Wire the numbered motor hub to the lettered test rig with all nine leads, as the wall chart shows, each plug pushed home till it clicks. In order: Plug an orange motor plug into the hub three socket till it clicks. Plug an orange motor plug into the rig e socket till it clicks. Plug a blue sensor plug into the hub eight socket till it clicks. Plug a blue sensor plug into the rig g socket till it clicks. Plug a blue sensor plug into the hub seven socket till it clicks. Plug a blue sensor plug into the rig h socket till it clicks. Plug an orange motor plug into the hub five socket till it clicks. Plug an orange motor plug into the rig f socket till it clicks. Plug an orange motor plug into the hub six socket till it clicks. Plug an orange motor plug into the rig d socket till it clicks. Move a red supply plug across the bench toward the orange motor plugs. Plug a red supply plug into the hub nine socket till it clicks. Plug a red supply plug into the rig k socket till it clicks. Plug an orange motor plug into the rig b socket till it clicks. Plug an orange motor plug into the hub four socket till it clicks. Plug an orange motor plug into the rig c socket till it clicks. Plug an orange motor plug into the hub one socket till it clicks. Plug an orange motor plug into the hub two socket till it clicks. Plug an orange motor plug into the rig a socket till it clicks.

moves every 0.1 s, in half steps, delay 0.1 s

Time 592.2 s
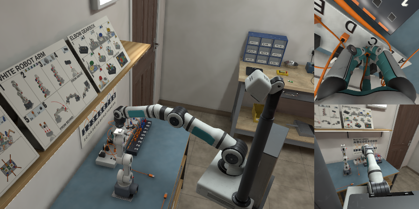C532 R450809608492600502445498417007t500488646i512496647m507511647r494508647l490497646e542718560

R504502500
R504506500
R506510500
R507514498
R507516498
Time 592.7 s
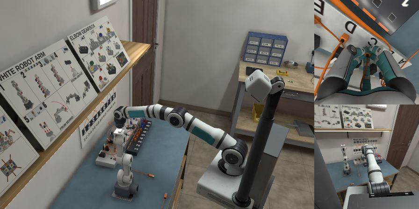C532 R450809608491600503445497417007t500488646i512496647m507511647r494508647l490497646e542718560

R507518498
R510522497
R510520497
R510518497
hold
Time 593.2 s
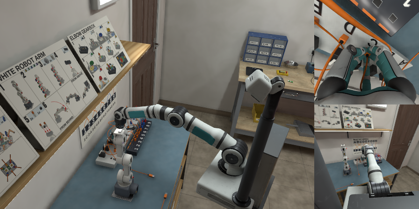C532 R450810608491600503445497417007t500488646i512496647m507511646r494508646l490497646e542718560

R508520497
hold
hold
R507508498498500499500t500524483i466511471m481472472r521472471l531509472
R504500500500500500500t500509492i483505486m490485487r510487487l515504487
R504498500t500492499i504498497m503503498r496506498l493497498
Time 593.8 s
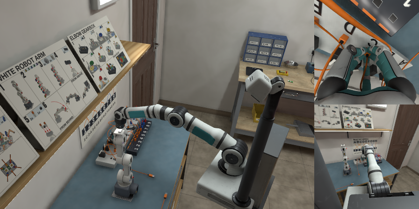C532 R450810608491600503445497417008t500487646i513496646m507511646r493508646l489497646e542717560

Rt500487501i512496500m508510501r491513501l486495501
R504494501t500486502i514496501m509512501r491515501l484495502
Rm508510502r492514502
Rt500497501i505499501m503504501l495498501
R503496499t500501500i501500500m501500500
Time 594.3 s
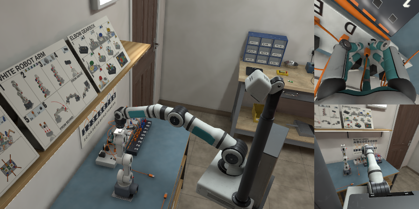C532 R450810608491600503445497417039t500473647i526492647m516522647r484523646l474491647e542717560

R503494499i499500500l501500500
R503492499r500499500
R502488501
R502482501t500498500i502500500m501501500r499500500l499500500
R504472501t500494500i505499500m503504500r497503500l495499500
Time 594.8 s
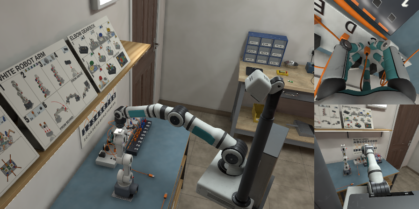C532 R450808608491600503445497417039t500474647i525492647m516521646r483524647l475492647e542716560

R506462500i505498500r497504500
R514442497r497504500l496499500
R524426492i502499500m501502500
R529418492
R529420492
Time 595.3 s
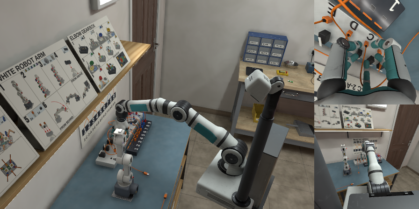C532 R454792607490599503445497417049t500468647i530490647m519526646r480528647l470490647e547703558

R528422494r501499500
R529422492r502498500
R531420493
R528426494
R519454496
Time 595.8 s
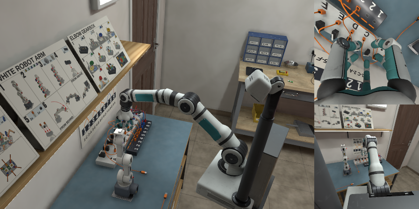C532 R462770605490599503445497417048t500468647i530490647m519526646r481526647l470490647e555690554

R507484498
hold
hold
hold
hold
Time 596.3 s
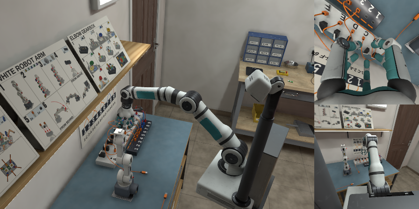C532 R462769604491600503445497417048t500468647i530490647m519526646r481526647l470490647e555689554

R504498501
hold
R504500500
R508506486500498496500
R514514469497494490500
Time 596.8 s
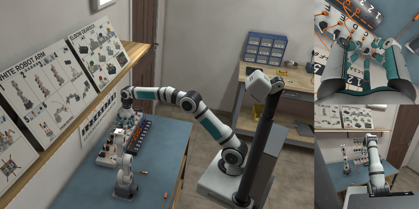C532 R462770603492600503445498416048t500468647i530490647m519526646r481526647l470490647e555689553

R525516446498488484500
R536514428498484478500
R546524419498484471500
R553542420497482469500
R555554425497482469500
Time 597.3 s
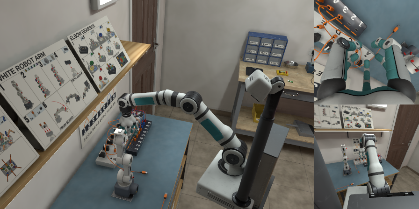C532 R473778584514599501458507410048t500468647i530490647m519526646r481526647l470490647e554686546

R555560429498482471500
R554566433498482471500
R552570437498484471500
R553574441497484473500
R551576445497484473500
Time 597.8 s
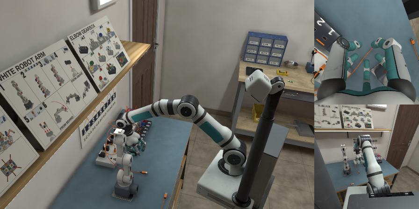C532 R488796566539592504476514404048t500468647i530490647m519526646r481526647l470490647e549689539

R548574454499488476500
R542570463499490480500
R530554477499494487500
R520538488499498491500
R511520498
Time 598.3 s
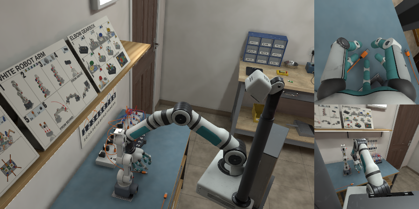C532 R497813558554584507487517402048t500468647i530490647m519526646r481526647l470490647e543698536

hold
hold
R503498499
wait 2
R505508493501500496500
R507518488501502492500
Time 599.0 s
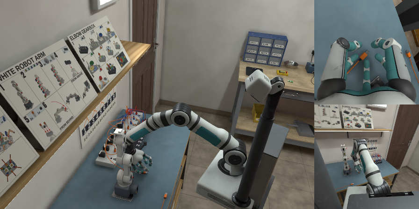C532 R498815557555583507487517402048t500468647i530490647m519526646r481526647l470490647e542699536

R505524491
R503520497501500498500t500503500i499501500m499499500r501498500l502501500
R503514499t500506500i495502500m497496500r503496500l506502500
R498506499t500509500i492503500m495493500r505493500l509503500
R497504501t500511500i490503500m494491500r506491500l510503500
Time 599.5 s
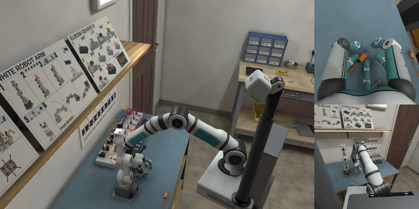C532 R498820556557582507487518403039t500474647i527491647m517523647r484523647l474492647e539703536

R497502501t500511500i489504500m493491500r506490500l511503500
R498502499t500506500i489503500m493491500r500499500l506502500
Rt500506499i495502500m497496500r497501499l507503499
R500500500t500502499i498500499m499499499r500497499l503503498
R497502501t500504498i496501497m498497497r503491497l507505496
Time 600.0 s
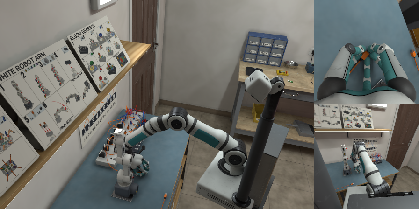C532 R497820556557582507487518403020t500485646i515495647m510513647r489520646l483492648e539704536

R497502501t500504497i494502496m497495496r505489496l509505495
R498502499t500504498m497495497
R498500499r502491497
R498500499t500500501i501500501m499500500r499494499l503506498
hold
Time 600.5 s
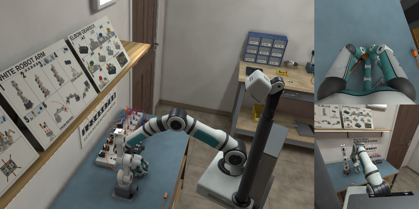C532 R496821556557582507487518403013t500488645i512496644m508511644r493517646l486491646e538706536

R502496501i501500500
R502482501498500506500t500501499i498500499m499499499r499493498l505506497
R499466502498500510500t500502498i497501498m498497498r501492496l506507496
R495454502498500516500
R491454501498500521500
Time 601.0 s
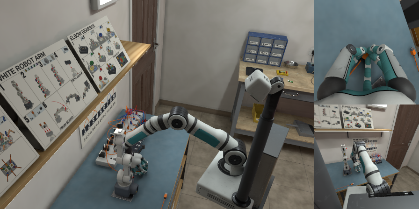C532 R495817556553584507486516402012t500488645i512497644m508511644r494517646l486491646e541699535

R492462503497500518500t500499501i501499500m500501500r498495499l503505498
R495476502498500512500
R497488501500500506500
Rt500501499i498500499m499499499r499493497l505506497
Rt500502499i497501499m498497499r500492497l506506497
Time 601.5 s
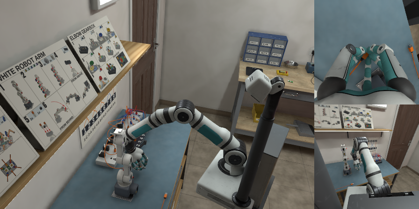C532 R493810556542590506484513402013t500488645i513496644m508511644r494517646l486491646e546692535

hold
Rr500492497
Rt500499501i501500501m500501501r498495499l503505498
hold
R501494503499500502500t500499500i501500500m500501500
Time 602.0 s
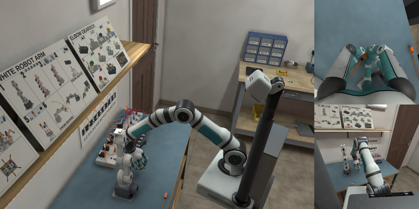C532 R493810556543590506484514402013t500487645i512496645m508511645r494517646l486491646e546692535

R501482509500502506500t500502499i498500499m499498499r500492497l505506497
R502466518500504511500t500502498i497501498m498497498l506507496
R500452528500506517500
R497446535500508523500r500492497
R494444543497510529500t500499501i501499500m501501500r498495498l503505498
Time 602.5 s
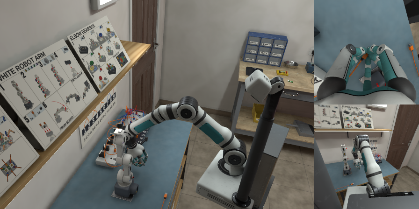C532 R492803561533594504479511403012t500488644i511497644m507510644r494517646l486491646e553684537

R493444547498512533500
R491448550500512534500
R489454550500512534500t500502499i498501499m499498499r500492497l505506496
R487460551499512536500i497501499m498497499l506506496
R486464553499512536500
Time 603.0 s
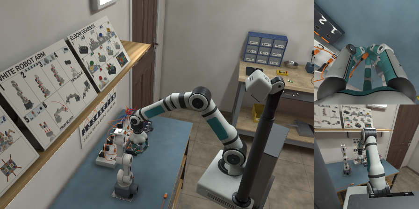C532 R488789573503600501467502406013t500488645i512496644m508511644r494517645l486491646e568673541

R486468553501514535500
R485472554504514534500
R484476558504514534500
R483484560503514536500
R478498562506514534500
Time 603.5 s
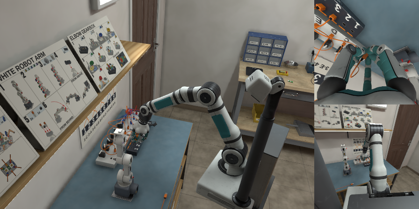C532 R482782589471596504456491411012t500488645i512496644m508510644r494516645l486491646e576668544

R476518562507514531500
R479550554506512524500
R484572541502508516500
R493576523502504507500
R499566508
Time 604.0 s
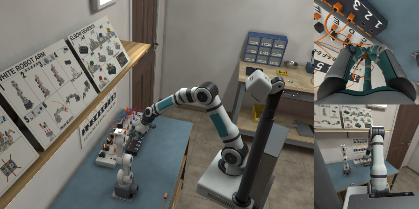C532 R475793603452587512450484415012t500488645i512496644m508510644r494516645l486491646e570675552

R502548501502502501500
R504532501
R504516500
hold
hold
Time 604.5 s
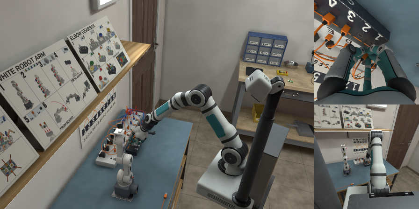C532 R475803604452587513449485415012t500488645i512496644m508510644r494516645l486491646e567679554

R502500501
R504508501500498500500
R506514502500496500500
R506516502499496502500
R506514502
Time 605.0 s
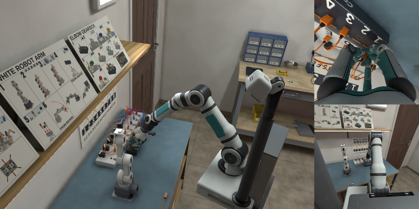C532 R476806604451587512451484414012t500488645i512496644m508510644r494516645l486491646e566680555

R502510501500498500500
R496504499
R494502498
R494502498
R494502498
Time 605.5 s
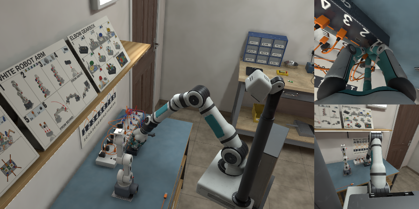C532 R474809604451587512452484414012t500488645i512496644m508510644r494516645l486491646e564682556

R496502499
R496502499
R496502500
R499502502
R503504503
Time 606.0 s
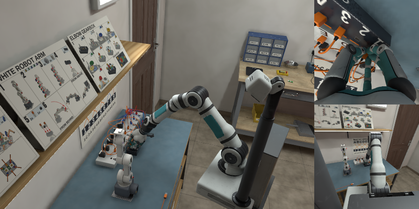C532 R473809604451587512452484414012t500488645i511496644m508510644r494516645l486491646e563683556

R504504506
R505506504
R504506501
R503504497m499499499l505507497
R504502495498500495500m499498499l506507497
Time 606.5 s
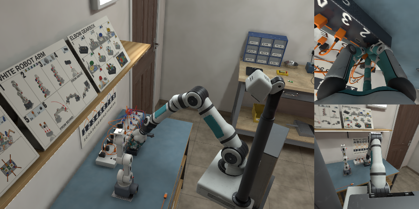C532 R473810604451586512452484414012t500488645i511496644m507510644r493516646l486491646e563683556

R507498494497500486500
R506496496493500478500
R506496496493500474500
R507496498494500472500
R507496498495500474500
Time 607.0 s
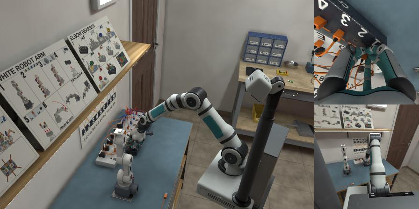C532 R475809603469595507449490414011t500488645i511496644m507510644r493516646l486491646e561685556

R504498500496500483500t500502499i498501499r501492497
hold
hold
R504498501498494489500m499498499
R504500501497490480500
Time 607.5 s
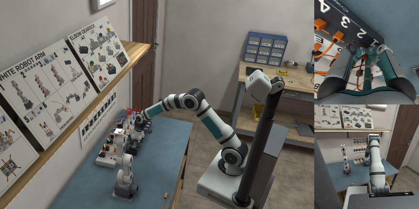C532 R475809603481598504451494413011t500489644i511497644m507510644r494516646l486491646e558688556

R503502499495492479500
R503502497496496481500
R505502498498506489500
R505502498499516497500
R505502498500520500500
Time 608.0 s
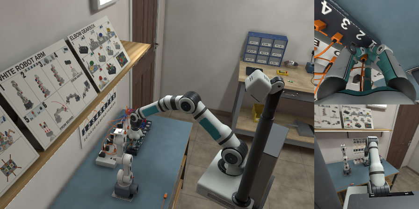C532 R476810602492600502446497416011t500489644i511497644m507510644r494516646l486491646e555692557

R505502498500516500500
R503500499500502500500
R501500503500488500500
R501500503500488500500
hold
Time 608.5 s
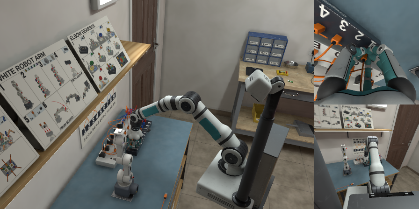C532 R476810602492600503447498415011t500489644i511497644m507509644r494516645l486491646e555692557

hold
Rr501493497l506506496
Rt500499500i499500500m501500500r500494498l504505497
Rt500496502i503499502m502503502r498497500l500503500
R504498500t500491502i508497503m505507503r495501501l495502501
R507498498t500494502i506498502m503505502r496499501l496503501
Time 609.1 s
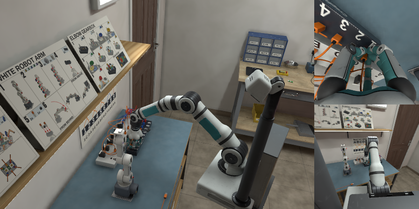C532 R476810602492600503447498415014t500487645i513496645m508511645r494517646l486491646e555692557

R509500499t500493501i507498501m504506501r494501501l493502500
R509500499t500498500i502499500m501502500r495498500l496504499
R509500499t500496500i504499500m503504500r493501500l493503499
R509498499t500499500i502499500m501501500r495499499l496503499
Rt500495500i505498500m503504500r494501499l494502499
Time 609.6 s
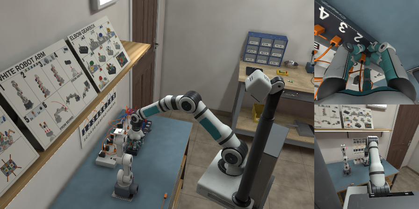C532 R478810602492600502447498415029t500478647i520493646m513518646r486520647l477493646e556690557

R504498500t500493500i507498500m504505500r493504499l492500500
Rr494504499
Rl494499500
Rr501502500l500499500
R499496502r503500500l503499500
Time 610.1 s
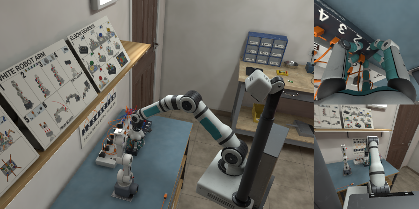C532 R478810602492600503447498415042t500471647i527491646m516522646r479524646l469493646e556690557

R490494505500502500500r504499500
R479490505500504500500r502499500
R474488505499504502500
R476490506499504502500
R487494506
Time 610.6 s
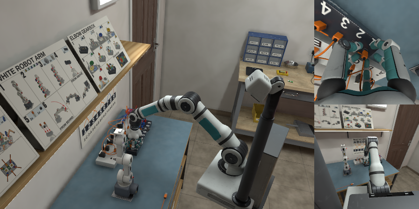C532 R473808603491600502445497416041t500471647i527491646m516523646r483523646l472492646e554693557

R497496501
R502496501500500500500
Rt500502500i499500500
Rt500505500i496501500m498497500r502498500l504500500
hold
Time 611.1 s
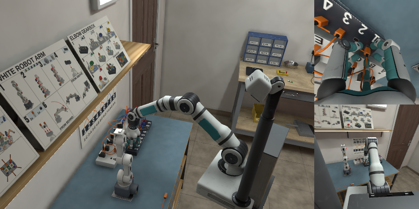C532 R472808603492600502445497417040t500472647i527491646m516523646r483523646l472492646e553694557

Rt500505500i496501500r502497500
Rt500505500i496501500m498497500r502497500l504501500
Rt500505500i496501500m498497500
Rt500505500i496502500m498497500r502497500l504502500
Rt500505500i496502500m497497500r502497500l504502500
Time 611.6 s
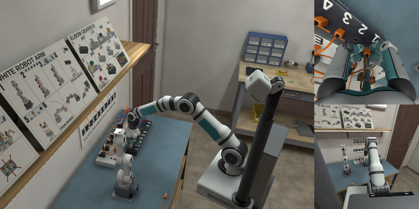C532 R472808603492600502445497417027t500481647i521493646m513518646r486519646l478492646e553694557

Rt500505500i496502500m497497500l504502500
Rt500505500i495501500m497497500r502497500l504501500
Rt500505500i495501500m498496500r502497500l504501500
Ri495501500m498496500r502497501l504501500
Rt500500499i495502500m498496500r502497500l504502500
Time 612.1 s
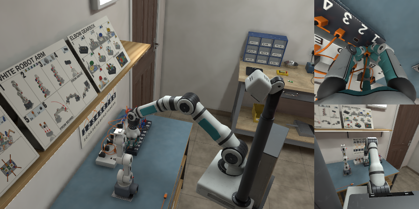C532 R472808603492600503445497417017t500487647i515495647m510514647r488516646l483494646e553694557

Rt500499499i495502500m500499500r503496500l504502500
Ri499500499m500500499r503496500l504502500
Ri500500499r503496500l501500500
Ri497501499m499499500r501499500
Rt500510494i483506490m490487491r509488491l515505490
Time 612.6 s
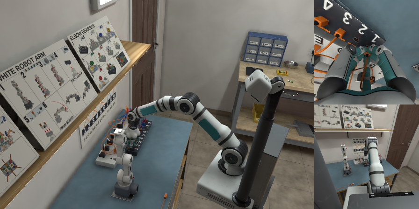C532 R472808603492600503445497417015t500486647i513495647m510514647r491512647l486496647e553694557

Rt500518489i472509481m484478483r515480482l526508482
Rt500519488i471510478m483477480r516478480l527509480
Rt500519488i471510478l527508480
Rt500519487i469510476m483476479r517478479l528508478
R503498499t500521485i466511472m482473475r518476476l531509475
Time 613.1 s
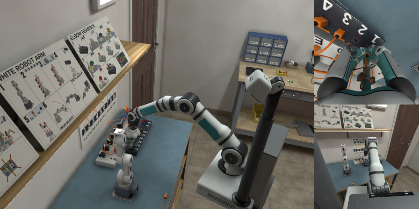C532 R472808603492600502445498417009t500488645i511496647m507512646r492509645l489497645e553694557

Rt500524482i464512468m480471471r520474472l533510471
Ri463512467m480470471r520473472l534510470
Rr520474472
hold
hold
hold
R502498501
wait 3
R503502499
R503506499
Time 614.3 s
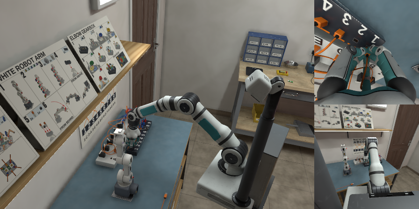C532 R472808603492600503445498417008t500489645i511496647m507512645r493509645l489498645e553694557

R504508500
R505512498
R505514498
R505516498
R507520498
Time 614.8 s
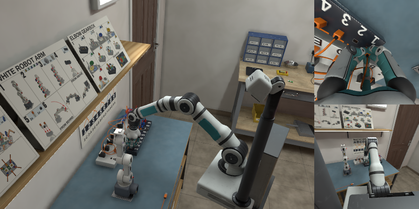C532 R473809603491600503445497417008t500489645i511496647m507512645r493509644l489498645e553694557

R507520498
R505518498
R506518496
hold
R508520497
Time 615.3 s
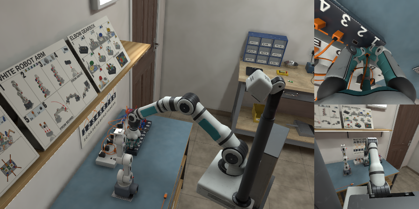C532 R473810603491600503445497417008t500489645i511496646m507512645r493509644l489498645e553694557

hold
hold
R505508498t500521485i467510472m482473475r518477477l530508475
R503500499500500500500t500507494i484505487m492486489r509490490l514503489
R502498501t500491500i505498498m504503499r497506500l494497499
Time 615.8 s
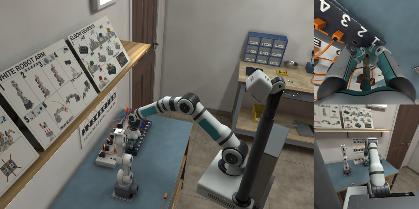C532 R473810603491600503445497417008t500489645i511496647m507512645r493509644l489497645e553694557

Rt500486501i513496500m508509501r492512502l486495501
Rt500485502i515496501m509511502r491514503l485495502
R504496500t500491503
R504496500t500497501i505498501m503503501r497504501l496498501
R502496501t500501500r500501500
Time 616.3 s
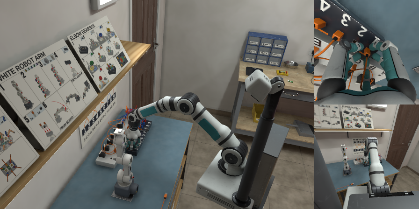C532 R473810603491600503445497417038t500473647i526492646m516522646r484522647l474492646e553694557

R502494501i499500500m499499500r501499500
R502492501
R504488500
R504482500t500498500i502500500m501502500r499502500l498500500
R502472501t500494500i505499500m504505500r497505500l495499500
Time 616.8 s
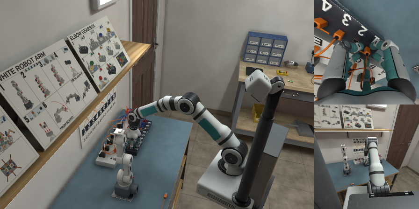C532 R473808603491600503445497417036t500474646i525492647m515521647r484521647l475492646e554692557

R504462500
R521448495
R540436490i502499500
R547430488
R548432486
